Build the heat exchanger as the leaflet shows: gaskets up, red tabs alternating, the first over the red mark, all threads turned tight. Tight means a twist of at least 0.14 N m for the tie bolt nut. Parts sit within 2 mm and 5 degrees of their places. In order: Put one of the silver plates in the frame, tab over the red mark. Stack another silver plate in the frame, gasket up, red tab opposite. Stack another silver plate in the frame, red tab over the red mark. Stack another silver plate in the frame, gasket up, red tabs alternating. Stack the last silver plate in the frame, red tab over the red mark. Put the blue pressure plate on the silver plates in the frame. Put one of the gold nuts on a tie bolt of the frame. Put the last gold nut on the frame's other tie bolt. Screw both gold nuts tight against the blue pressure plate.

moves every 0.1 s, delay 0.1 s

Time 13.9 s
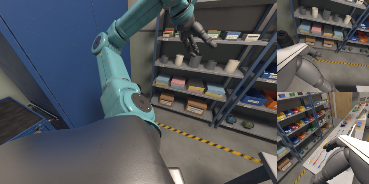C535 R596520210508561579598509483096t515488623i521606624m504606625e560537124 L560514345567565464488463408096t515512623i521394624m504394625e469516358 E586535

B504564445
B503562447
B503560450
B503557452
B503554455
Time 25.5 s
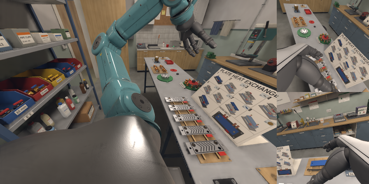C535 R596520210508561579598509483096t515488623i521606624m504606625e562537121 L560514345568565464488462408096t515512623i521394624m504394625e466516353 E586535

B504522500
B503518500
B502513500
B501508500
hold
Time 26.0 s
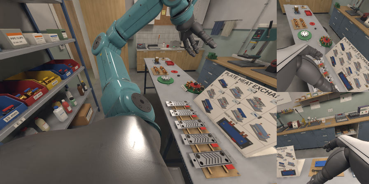C535 R596520210508561579598509483096t515488623i521606624m504606625e562537121 L560514345568565464488462408096t515512623i521394624m504394625e466516354 E586535

hold
hold
hold
hold
hold
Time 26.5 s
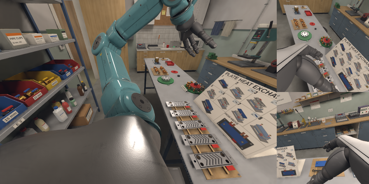C535 R596520210508561579598509483096t515488623i521606624m504606625e562537122 L560514345568565464487463408096t515512623i521394624m504394625e466516354 E586535

hold
E499500
E486502
E460506
E427511
E395515
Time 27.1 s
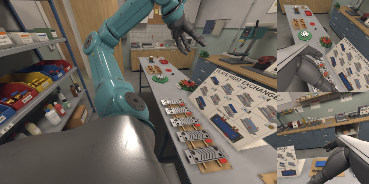C536 R598520219501561579599509492096t515488623i521606624m504606625e572537128 L549514350571565471496463407096t515512623i521394624m504394625e455516350 E581536

E371518
E357520
E357520
E370518
E395515
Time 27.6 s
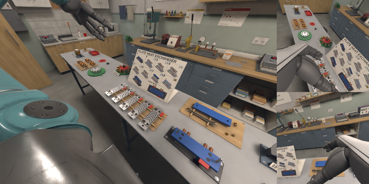C541 R580518287449561561581509558096t515488623i521606624m504606625e619535200 L458512354573565524557463427096t515512623i521394624m504394625e386514294 E540541

E429510
hold
hold
hold
hold
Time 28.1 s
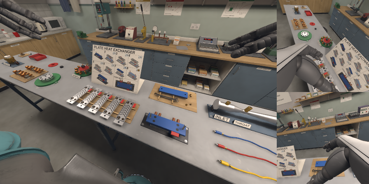C544 R558517309433561542559509580096t515488623i521606624m504606625e622534239 L421511336562565545577463448096t515512623i521394624m504394625e372513257 E522544

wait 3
L500501500
L499504502499500499500
L496509505498499499500
L494516510496498498500e498509509
L493524513494497497500e497515515
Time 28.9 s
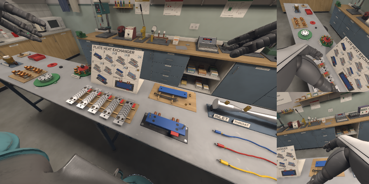C544 R558517309433561542558509581096t515488623i521606624m504606625e622534240 L420514337562565544577461450096t515512623i521394624m504394625e371514256 E522544

L494532516491497497500e497517519
L495538518490497498500e498519521
L498544520489498499500e500521525
L502550521488498500500e502522528
L507555520486499501500e505522532
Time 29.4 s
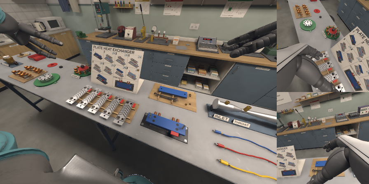C544 R558517309433561542559509581096t515488623i521606624m504606625e622534240 L418533346563569535577450461096t515512623i521394624m504394625e370523266 E522544

L513557518486500503500e508523536
L518558516486501506500e511522537
L522556515487502508500e515519538
Re501500500 L524555512487503511500e518516538
L525551509489504513500e521513538
